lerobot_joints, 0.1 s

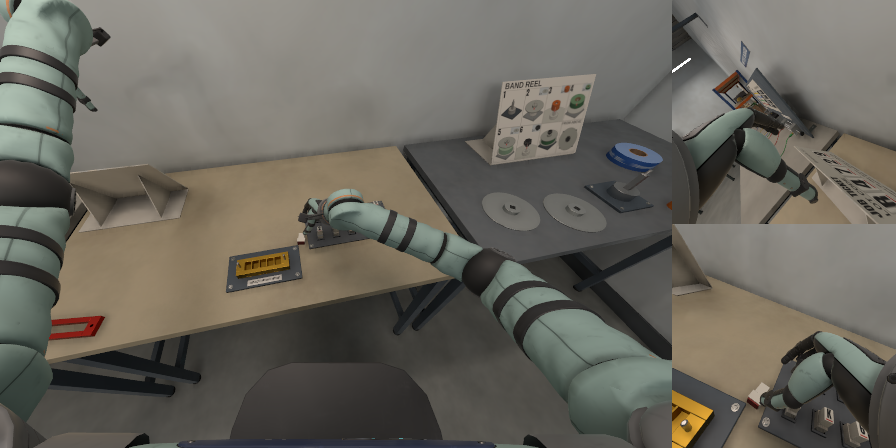R joints 56 20 -55 90 49 -68 93, 513 90 945, -4 48 -88, 99 15 4, 32, tips 12 9 105, 12 69 105, 5 37 62. L joints 77 50 -13 46 31 -116 105, 614 581 1230, 19 29 -94, -6 -95 -31, 81, tips 13 10 103, 18 -89 104, 3 -89 105. Torso joints 304. Base. Head 0 47. Camera 108 2 1429, 64 0 -77, 0 -100 0
{"right_j1.pos": 55.6, "right_j2.pos": 20.2, "right_j3.pos": -55.1, "right_j4.pos": 90.3, "right_j5.pos": 48.5, "right_j6.pos": -68.1, "right_j7.pos": 92.5, "right_grip.pos": 39, "right_thumb_x.pos": 12.3, "right_thumb_y.pos": 8.7, "right_thumb_z.pos": 104.8, "right_index_x.pos": 12.4, "right_index_y.pos": 69.4, "right_index_z.pos": 105.3, "right_middle_x.pos": 5.5, "right_middle_y.pos": 36.8, "right_middle_z.pos": 62.2, "left_j1.pos": 76.8, "left_j2.pos": 50.0, "left_j3.pos": -13.0, "left_j4.pos": 46.0, "left_j5.pos": 30.9, "left_j6.pos": -116.0, "left_j7.pos": 104.7, "left_grip.pos": 100, "left_thumb_x.pos": 12.7, "left_thumb_y.pos": 10.3, "left_thumb_z.pos": 103.3, "left_index_x.pos": 17.8, "left_index_y.pos": -89.0, "left_index_z.pos": 104.3, "left_middle_x.pos": 3.4, "left_middle_y.pos": -89.5, "left_middle_z.pos": 105.3, "t1.pos": 304.4, "forward.pos": 0.0, "left.pos": 0.0, "turn_left.pos": 0.0, "pan.pos": 0.1, "tilt.pos": 46.5}

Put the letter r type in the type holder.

{"right_j1.pos": 54.5, "right_j2.pos": 19.6, "right_j3.pos": -55.7, "right_j4.pos": 88.8, "right_j5.pos": 46.7, "right_j6.pos": -65.9, "right_j7.pos": 91.6, "right_grip.pos": 39, "right_thumb_x.pos": 12.4, "right_thumb_y.pos": 8.6, "right_thumb_z.pos": 104.8, "right_index_x.pos": 12.4, "right_index_y.pos": 69.4, "right_index_z.pos": 105.3, "right_middle_x.pos": 5.4, "right_middle_y.pos": 36.8, "right_middle_z.pos": 62.3, "left_j1.pos": 76.8, "left_j2.pos": 49.9, "left_j3.pos": -13.0, "left_j4.pos": 46.0, "left_j5.pos": 30.9, "left_j6.pos": -116.0, "left_j7.pos": 104.7, "left_grip.pos": 100, "left_thumb_x.pos": 12.7, "left_thumb_y.pos": 10.2, "left_thumb_z.pos": 103.3, "left_index_x.pos": 17.8, "left_index_y.pos": -89.0, "left_index_z.pos": 104.3, "left_middle_x.pos": 3.4, "left_middle_y.pos": -89.4, "left_middle_z.pos": 105.3, "t1.pos": 304.4, "forward.pos": 0.0, "left.pos": 0.0, "turn_left.pos": 0.0, "pan.pos": 0.2, "tilt.pos": 46.5}
